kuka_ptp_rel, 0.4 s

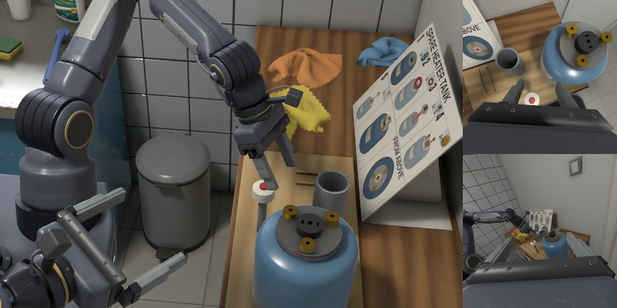R joints 5 -34 -12 143 67 56 81, 299 -137 1174, 63 77 -14, 74 -64 -21, 110. L joints 63 41 83 117 108 -52 25, 471 209 971, 42 -22 -88, -42 -91 2, 66. Torso joints 504. Base. Camera 448 -663 1773, -6 75 -66, 100 10 2

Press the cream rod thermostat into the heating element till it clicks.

R: PTP_REL {A1 0.00, A2 0.06, A3 -0.10, A4 0.00, A5 -0.01, A6 0.05, A7 -0.09}
L: PTP_REL {A1 21.34, A2 12.21, A3 6.34, A4 7.05, A5 -0.92, A6 8.80, A7 -26.85}
